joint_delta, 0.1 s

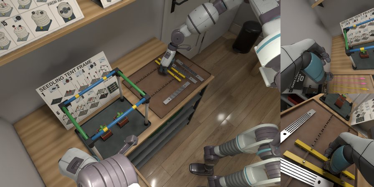R joints 70 95 -96 105 110 -31 -55, 397 -581 27, -12 -13 -98, 69 70 -17, 8, tips 22 45 153, 33 73 154, 9 72 154. L joints 142 53 -123 112 85 -50 41, 698 200 437, 0 0 -100, -94 34 0, 36, tips 21 -30 154, 34 -86 155, 9 -86 154. Torso joints 535. Base. Camera 532 303 1003, 4 -57 -82, -100 -6 -1

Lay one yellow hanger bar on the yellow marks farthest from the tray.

R501502502502499497502492t504535485i498482493m498482491 L500500500500500500500499t500501500i500499500m499500500 B500500500
